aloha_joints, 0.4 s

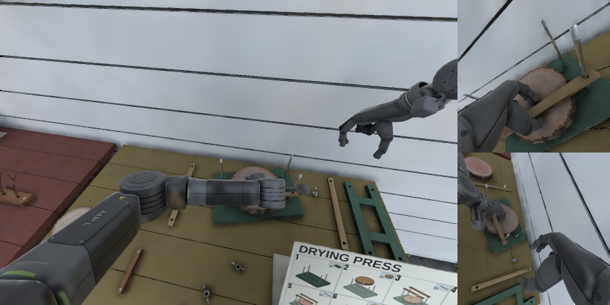R joints 101 80 -88 108 99 -77 -6, 399 -371 337, -17 -12 -98, 80 56 -21, 66, tips 15 6 124, 24 87 125, 6 87 125, -10 40 66, -21 39 60. L joints 60 -3 -93 86 22 -90 94, 410 -129 88, 1 1 -100, -100 -4 -1, 36, tips 15 -22 124, 24 -72 125, 6 -72 125, -10 -40 61, -21 -38 57. Torso joints 392. Base. Camera 71 -7 683, 68 -2 -73, -4 -100 0
[1.044, -0.057, -1.625, 1.508, 0.390, -1.574, 1.641, 0.37, 0.015, -0.022, 0.124, 0.024, -0.072, 0.125, 0.006, -0.072, 0.125, -0.010, -0.040, 0.061, -0.021, -0.038, 0.057, 1.765, 1.390, -1.539, 1.882, 1.720, -1.336, -0.105, 0.69, 0.015, 0.006, 0.124, 0.024, 0.087, 0.125, 0.006, 0.087, 0.125, -0.010, 0.040, 0.066, -0.021, 0.039, 0.060, 0.392, 0.000, 0.000, 0.000]

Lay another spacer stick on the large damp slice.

[1.054, -0.055, -1.612, 1.526, 0.399, -1.593, 1.636, 0.38, 0.016, -0.022, 0.124, 0.024, -0.072, 0.125, 0.007, -0.073, 0.125, -0.010, -0.040, 0.065, -0.021, -0.038, 0.058, 1.765, 1.390, -1.540, 1.882, 1.720, -1.336, -0.105, 0.69, 0.015, 0.007, 0.124, 0.024, 0.087, 0.125, 0.006, 0.088, 0.125, -0.010, 0.040, 0.067, -0.021, 0.039, 0.059, 0.392, 0.000, 0.000, 0.000]
